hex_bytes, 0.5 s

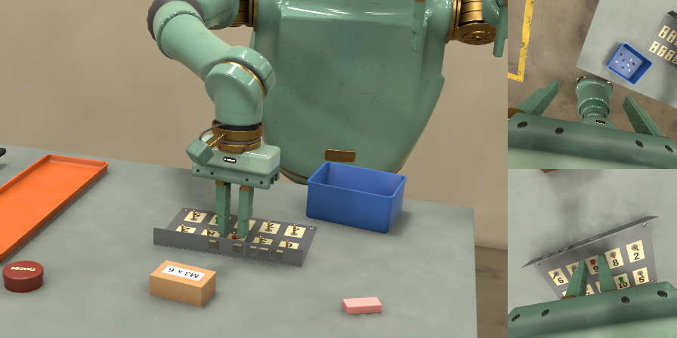R -2 493 1077, 0 100 0, -93 0 36, 18. L 316 254 1237, 0 100 0, -100 0 5, 110. Camera 522, 2 35 94, 100 -6 0

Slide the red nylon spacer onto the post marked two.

7F77FE885800800800D55800801800800800800000
